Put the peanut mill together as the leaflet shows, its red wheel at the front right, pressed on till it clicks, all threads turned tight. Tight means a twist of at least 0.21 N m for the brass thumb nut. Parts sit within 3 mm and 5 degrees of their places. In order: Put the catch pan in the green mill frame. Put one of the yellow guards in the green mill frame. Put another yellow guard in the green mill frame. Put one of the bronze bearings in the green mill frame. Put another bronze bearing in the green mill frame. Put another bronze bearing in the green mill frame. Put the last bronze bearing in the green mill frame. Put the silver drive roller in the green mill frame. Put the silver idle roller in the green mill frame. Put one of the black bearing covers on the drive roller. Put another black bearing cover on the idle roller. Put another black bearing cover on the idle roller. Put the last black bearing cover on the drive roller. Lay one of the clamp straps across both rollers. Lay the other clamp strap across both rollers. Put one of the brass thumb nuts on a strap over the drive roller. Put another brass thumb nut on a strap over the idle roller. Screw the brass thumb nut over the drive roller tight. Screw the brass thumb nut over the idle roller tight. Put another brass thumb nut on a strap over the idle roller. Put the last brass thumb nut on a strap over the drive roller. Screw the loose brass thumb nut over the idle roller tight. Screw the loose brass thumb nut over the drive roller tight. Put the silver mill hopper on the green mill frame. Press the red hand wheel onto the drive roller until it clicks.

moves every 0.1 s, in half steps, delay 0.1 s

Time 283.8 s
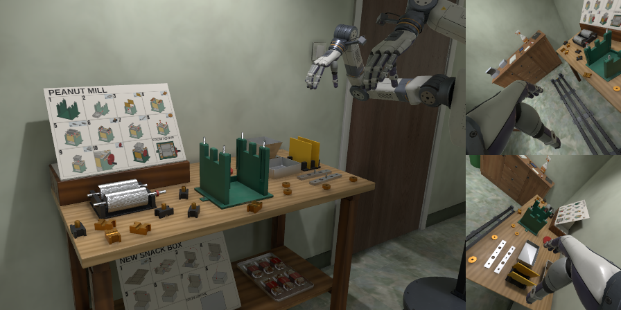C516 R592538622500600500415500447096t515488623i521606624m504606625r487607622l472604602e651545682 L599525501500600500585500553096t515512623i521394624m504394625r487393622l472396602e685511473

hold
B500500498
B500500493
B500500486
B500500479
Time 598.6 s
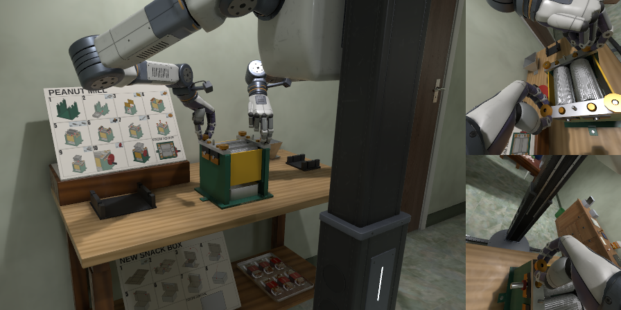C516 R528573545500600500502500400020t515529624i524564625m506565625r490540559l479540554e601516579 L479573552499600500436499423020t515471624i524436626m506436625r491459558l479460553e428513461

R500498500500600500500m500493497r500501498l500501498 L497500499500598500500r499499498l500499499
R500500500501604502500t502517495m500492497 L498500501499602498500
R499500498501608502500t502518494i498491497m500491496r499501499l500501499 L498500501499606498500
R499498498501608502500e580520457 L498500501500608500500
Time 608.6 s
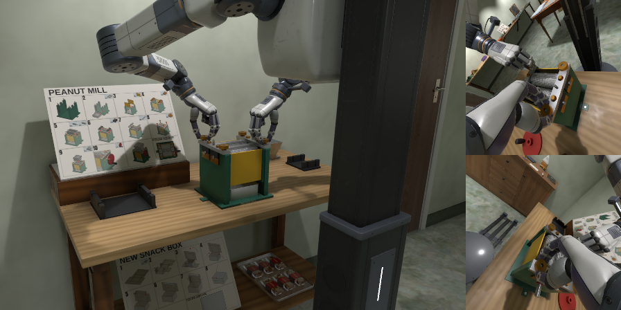C516 R528574545500600500409500459020t514529624i524565625m506563625r490541556l478542551e628517571 L479573552500600500404500526019t515470624i524435626m506437625r490458556l478458551e434505485

R500500496500608500500 L497500499501604502500
R500500496500614500500 L497500499501608502500e556480576
R498500496502620499500 L497500499499614503500
R498500496502624499500 L497500499499618503500
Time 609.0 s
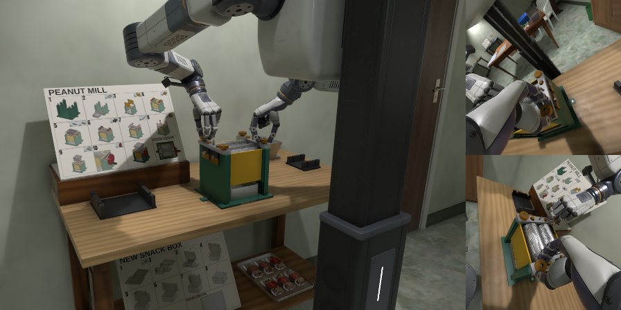C516 R528574545500600499410500543020t513529624i524565625m506563625r490543556l478542551e631534554 L479573552500600501455500589020t514470624i524435626m505436625r490457556l478458551e448502503

R497498497502624499500 L497500499498618501500e539474544
R497498497502612499500t503512497i499493498m500494498 L497500499500608500500t502488497i499508498m500505498
R497498497501576497500t501503500i500498500m500499500 L498500501500572500500t500497500i500502500m500501500
R497498497501524497500t500499500i500502500m500502500 L498500501500520500500t500501500i500498500m500498500
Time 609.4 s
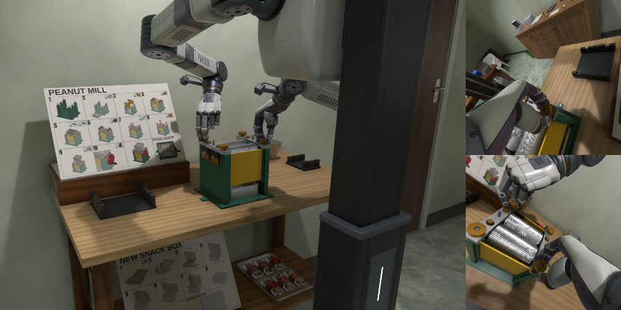C516 R528574545499600500457500590020t513529624i524565625m506563625r490543556l478542551e620549538 L479573552500600500520500598020t514471624i524435626m505436625r490457556l478458551e453498509

R497500499501456497500t500497500i500504500m500503500 L496500502500454500500t500503500i500496500m500496500
R499500498502404499500t501496500i500505500m500504500e576432586 L498502501500406500500t501504500i500494500m500495500r500501501l500500501
R502502499502380499500i500503500 L500502500500382500500t502504500i500496500m501495500r500502504l500502504
R502500499500376500500m500503500r500499501l500500501 L500502500500380500500i499499499m501497500l500501503e456520452
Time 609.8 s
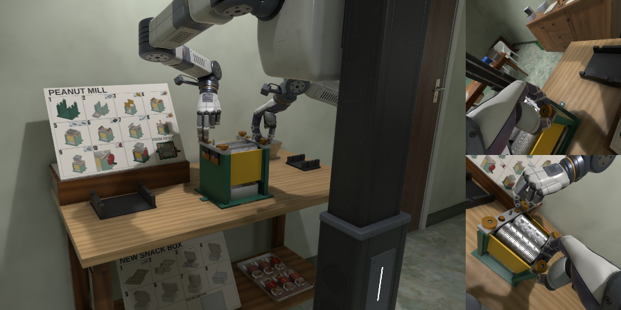C516 R528574545500600501422500562029t514525624i524570626m506568626r490543556l478542551e628541547 L479573552499600500475500597030t514475625i524429626m505431625r490458557l478459552e451501506

R502500499498376501500r500498504l501498503 L499500498502382499500m501499500r500501507l501502505
R500498500498380501500t501499500r500499504l500499503 L499500498501384497500l501500503
R499498503498386501500r500497504l501497503 L501500497501388497500l500500503e440518420
R499498503498394501500t501500500r500499505l501498503 L500500500501394497500r500500502l500500502
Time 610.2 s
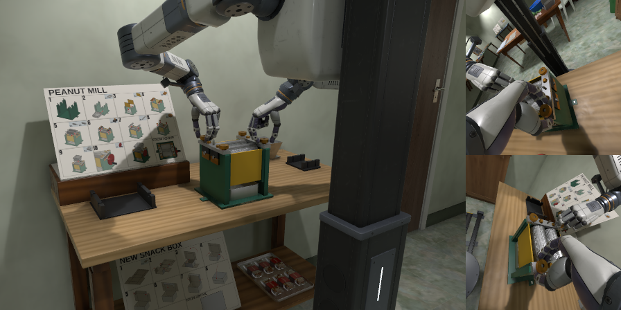C516 R528574544501600501401501485031t514524624i524570626m506570626r490541560l478540554e632522566 L479574552499600500414499551032t515477625i523430625m506430625r490459564l478460557e440505493

R500500504499394503500l501499503 L500498500502396499500r500500502
R499500503501394502500r500501503 L502500499501394497500l501500501e450506409
R498500501500394500500r500500502l500500502 L502498499503396497500l501500501
R499500498499394498500r500500502l500500502 L502500499503398497500
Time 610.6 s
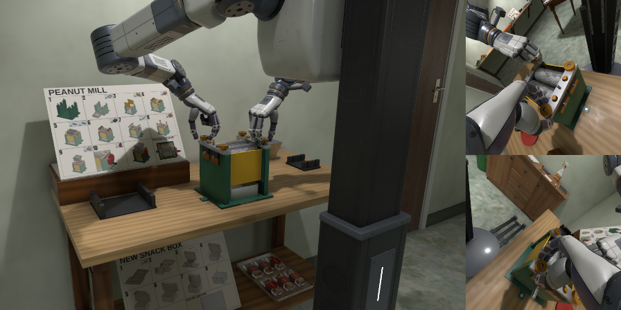C516 R528573545499600501429500430031t515524624i524570626m506570626r490540564l479539557e625515573 L479574552499600499400499491032t515477625i523430625m506430625r490459565l478460558e432506481

R500500500499396498500r500500502 L502500499502400499500
R498500501500402500500 L502498499502406499500l500501501
R500500500499408498500 L504496498502412499500e490510448
R500500500499410498500 L506498499503416497500r500501500e508548446
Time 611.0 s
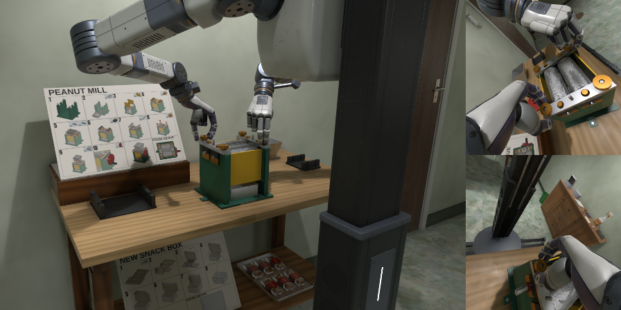C516 R528573545499600501489501401031t515524624i524570626m506570626r490540566l478539559e609515578 L478574552499600499427499432032t515477625i523430625m506430625r490459566l479461559e426505468

R499500498499404498500 L506500499504410498500e532590444
R497500499502400499500t500502500i500498500m500498500 L503500501502404499500t500498500m500501500e556618448
R497500499502416499500t500505500i500494500m500494500 L498498501502418499500t500494500i500504500m500505500e561604464
R500500500501450497500t500505500 L496498502502450499500
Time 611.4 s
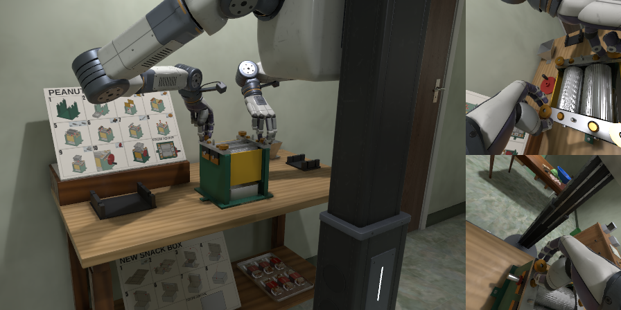C516 R528573545499600500556501417027t515526624i524568626m506568626r490540566l478539559e589514580 L479574552501600500485500401029t515475625i523431625m506431625r490460566l478461560e434524456

R501500502499478498500t500505500i500494500m500494499 L498498501501478502500t500494500i500504500m500505500
Rt500500499i500500499 Lt500500499i500504500m500505500
R501500502500498500500t501508498i499496499m500496498r500500499 Li500501500m500505500
Rt501515496i499493498m500493497r500500497l501501498 Lt500493499m500502499
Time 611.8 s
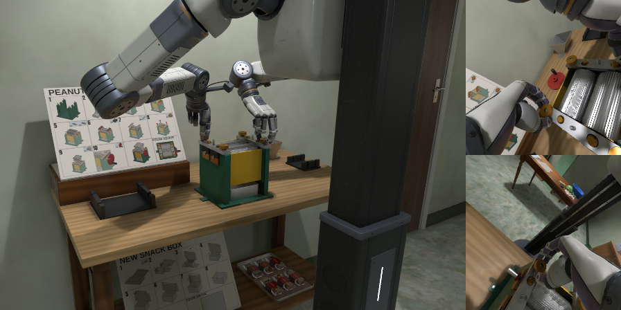C516 R528573545500600500564500423023t515527624i524566626m506565626r490540566l478539559e586513579 L479573552500600501495501400023t515473625i524434625m507436626r490460566l478461560e436527455

R500500500t502518495i499490497m500491496 Lt501485497i499503499m500503498r500499498l501499498
Rt502518494m500490496r500500497l501501497 Lt502479494i499507498m499506496r500500497
Rt501512496i499493498m500493497r500500497 Lt502479494i499508498m499508497l501500497
R501500502500526500500l500500498 L501500502500526500500i499509498m499509497r500500497l501500497
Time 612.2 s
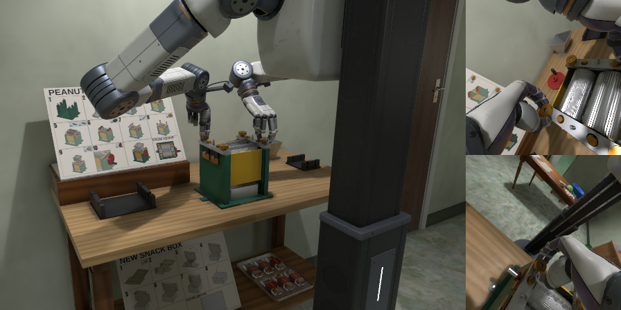C516 R528574545500600500564500423020t515529624i525564625m506564625r490540562l479540556e586513579 L479573552500600500495500400020t514470624i524434625m506436625r490460563l479461558e436527455

R501500502500566500500t501513497r500500497l500500498 L503502501498564501500t503481494r500500497e463444515
R501500502500594500500l500500498 L503502501498592501500r500500497l500500498e443404534
R503500501498596501500 L503502501499594498500i499509497r500500497l500500498e447390553
R503500501499592503500t502515496i498492498m500493498r500501497l500501498 L500500500499588498500e466408557
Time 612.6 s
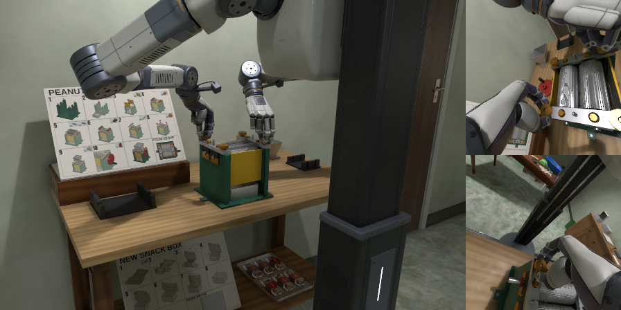C516 R528574545500600501523500403020t515529624i525564625m506564625r490540560l479540554e595515579 L479573552499600500452499412019t515470624i523434625m505437625r490460560l479461555e430517458

R502500499501590502500t502517495m500492497l500501498 L500500500499586498500r500499497l500499498
R502498499500594500500t503518495i498491498m500491497l500501498 L500500500500590500500
R502500499498596501500i498491497r500501499 L502500499499592498500e522504558
R502500499499600503500l500501499 L502500499499598498500t500482494r500499499l500499499
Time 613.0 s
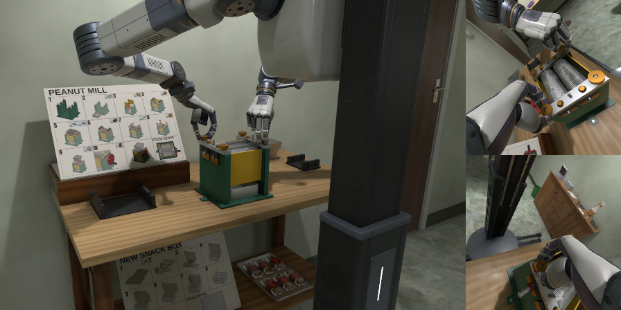C516 R528574545500600500461500408020t514529624i525564626m506564625r490541557l478541552e612516577 L479573552499600500411499455019t516470624i524434625m505437625r490459557l478460553e427506469

R501500497501606502500r500501499e585512464 L502500499500606500500
R501498497500608500500e574528451 L501500497500606500500
R501498497500606500500 L501500497500602500500r500499499l500499499
R500500496501604502500 L499500498498602501500
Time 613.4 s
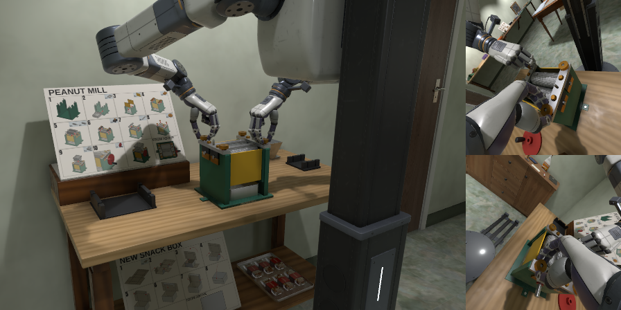C516 R528574545501600500406501466020t514529624i525564625m506564626r490542556l478542551e630520568 L479573552500600501405500532019t515470624i523434625m505437625r490458557l478459552e437506488

R500498496501608502500 L499500498499606503500e556480585
R500498496501612502500t505518494r499501500 L499500498499608503500
R498498496500620500500 L499500498501614502500
R497498497502624499500 L497500497500618500500e550478557
